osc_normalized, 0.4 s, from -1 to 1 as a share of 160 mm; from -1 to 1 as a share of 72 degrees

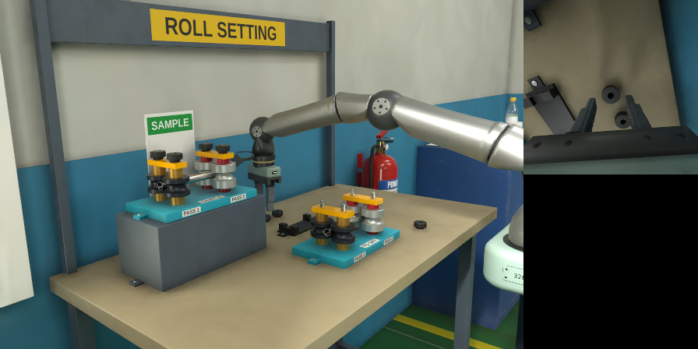R 143 -712 902, 0 0 -100, -26 -97 0, 45. Base. Camera 1135 193 1272, -72 -66 -20, -67 74 -3

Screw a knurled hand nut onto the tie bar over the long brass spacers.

[-0.001, -0.001, -0.197, 0.001, 0.000, 0.008, 0.19, 0.000, 0.000, 0.000]
